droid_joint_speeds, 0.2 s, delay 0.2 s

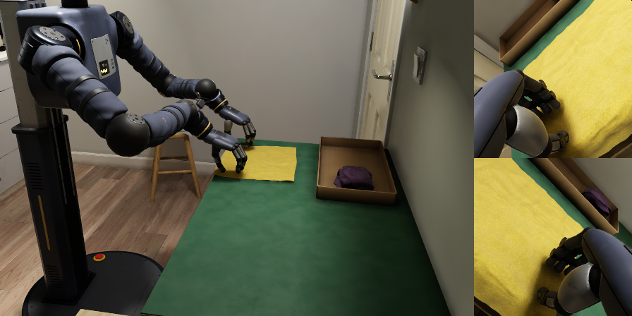R joints 60 32 -91 114 15 -76 84, 502 -45 818, 14 2 -99, 98 13 14, 30, tips 15 25 124, 21 69 125, 4 69 125, -12 70 122, -28 72 109. L joints 24 41 -45 118 16 -67 44, 509 153 818, 14 -3 -99, -97 21 -14, 31, tips 15 -23 124, 21 -69 125, 4 -70 125, -12 -70 121, -28 -72 109. Torso joints 678. Base. Camera 664 -1241 1360, -11 91 -39, 99 12 1

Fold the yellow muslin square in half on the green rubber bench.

[0.00, 0.00, 0.00, 0.01, 0.00, 0.00, 0.00, 0.64, -0.005, 0.003, 0.001, 0.000, 0.000, 0.000, 0.000, 0.000, 0.000, 0.000, 0.000, 0.000, 0.000, 0.000, 0.000, 0.00, 0.00, 0.00, 0.01, 0.00, 0.00, 0.00, 0.64, -0.003, -0.007, -0.002, 0.000, 0.000, 0.000, 0.000, 0.000, 0.000, 0.000, 0.000, 0.000, 0.000, 0.000, 0.000, 0.000, 0.000, 0.000, 0.00]
